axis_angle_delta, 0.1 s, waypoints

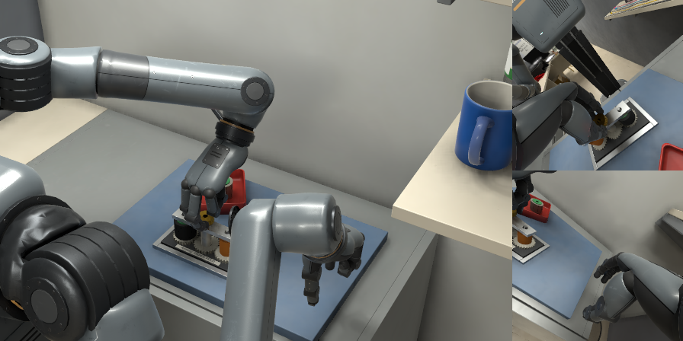R 434 -338 117, 1 0 -100, 100 -6 1, 60, tips 17 9 124, 27 85 125, 6 85 125, -13 40 67. L 496 -95 103, 0 0 -100, 99 -14 0, 20, tips 16 -28 124, 25 -66 126, 6 -64 124, -14 -43 56. Camera -315 -601 885, 72 37 -59, 46 -89 1

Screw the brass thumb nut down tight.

right position: 0.0 0.1 0.0; rotation: -0.05 0.93 -0.36 0.6; gripper: 6.0; thumb: 0.0 0.0 0.0; index: 0.0 0.0 0.0; middle: 0.0 0.0 0.0; ring: 0.0 0.1 -0.1
left position: 0.1 0.3 0.4; rotation: -0.01 0.00 1.00 41.9; gripper: 2.6; thumb: 0.1 0.3 0.0; index: 0.0 -0.4 0.0; middle: 0.0 -0.3 0.0; ring: 0.0 0.1 0.0
